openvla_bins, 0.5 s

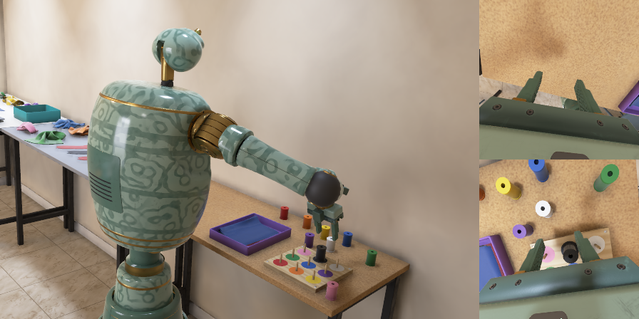R 291 245 1655, 16 86 49, 69 26 -67, 55. L -240 8 2043, -7 96 28, 76 23 -61, 60. Base. Camera 754, 8 -96 -28

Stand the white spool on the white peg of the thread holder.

148 143 178 128 128 128 129 128 128 128 128 128 128 139 128 128 128
